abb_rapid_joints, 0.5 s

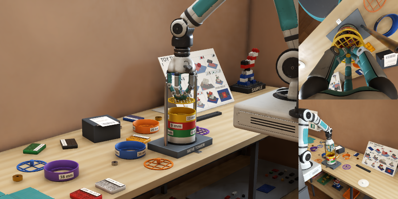R joints -11 10 123 0 47 12, 474 82 205, 0 0 -100, 100 -2 0, 9, tips 0 -12 147, 11 -4 147, 7 10 147, -7 11 147, -13 -4 146. Torso joints 653. Base. Camera -638 1494 646, 65 -72 -25, -74 -67 0
MoveAbsJ [-11.0,9.6,123.0,0.2,47.4,11.8], vmax, fine, tool0;
g_MoveTo 9.1;
Set_thumb [0.0,-11.9,146.9];
Set_index [11.3,-3.8,146.7];
Set_middle [7.5,10.2,146.7];
Set_ring [-7.4,10.8,147.1];
Set_little [-12.6,-3.5,146.3];
Set_torso [653.2];
Set_base [0.0,0.0,0.0];

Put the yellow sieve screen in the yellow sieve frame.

MoveAbsJ [-10.9,14.7,124.3,0.2,40.9,11.7], vmax, fine, tool0;
g_MoveTo 0.0;
Set_thumb [0.0,-3.6,142.7];
Set_index [1.0,0.2,140.5];
Set_middle [1.5,0.9,140.6];
Set_ring [0.7,0.7,140.0];
Set_little [-5.4,-0.4,142.1];
